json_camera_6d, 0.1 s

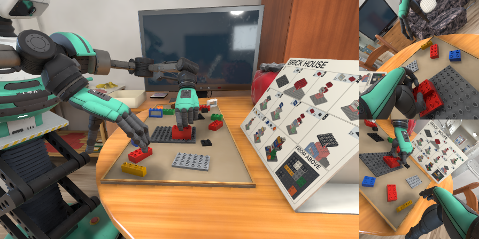R -138 59 399, 2 94 34, 99 -8 15, 96, tips 15 -12 123, 21 106 124, 4 106 125, -13 107 122, -28 104 102. L 11 33 611, 4 93 36, 11 -36 93, 8, tips 17 -30 105, 19 -62 105, 6 -45 63, -10 -43 56, -22 -42 51. Base. Camera 287, -3 -94 -34
{"right": {"position": [-0.138, 0.059, 0.399], "rotation": [-0.167, -0.334, 0.928, 0.986, -0.080, 0.149], "gripper": 0.096, "thumb": [0.015, -0.012, 0.123], "index": [0.021, 0.106, 0.124], "middle": [0.004, 0.106, 0.125], "ring": [-0.013, 0.107, 0.122], "little": [-0.028, 0.104, 0.102]}, "left": {"position": [0.011, 0.033, 0.611], "rotation": [-0.993, 0.001, 0.117, 0.109, -0.359, 0.927], "gripper": 0.008, "thumb": [0.017, -0.030, 0.105], "index": [0.019, -0.062, 0.105], "middle": [0.006, -0.045, 0.063], "ring": [-0.010, -0.043, 0.056], "little": [-0.022, -0.042, 0.051]}, "base": [0.000, 0.000, 0.000]}

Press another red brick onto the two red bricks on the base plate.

{"right": {"position": [-0.137, 0.059, 0.399], "rotation": [-0.167, -0.334, 0.928, 0.986, -0.079, 0.149], "gripper": 0.096, "thumb": [0.015, -0.012, 0.123], "index": [0.021, 0.106, 0.124], "middle": [0.004, 0.106, 0.125], "ring": [-0.013, 0.107, 0.122], "little": [-0.028, 0.104, 0.102]}, "left": {"position": [0.010, 0.031, 0.608], "rotation": [-0.993, -0.002, 0.116, 0.109, -0.354, 0.929], "gripper": 0.011, "thumb": [0.017, -0.028, 0.106], "index": [0.019, -0.063, 0.105], "middle": [0.006, -0.044, 0.064], "ring": [-0.010, -0.043, 0.056], "little": [-0.022, -0.042, 0.052]}, "base": [0.000, 0.000, -0.001]}
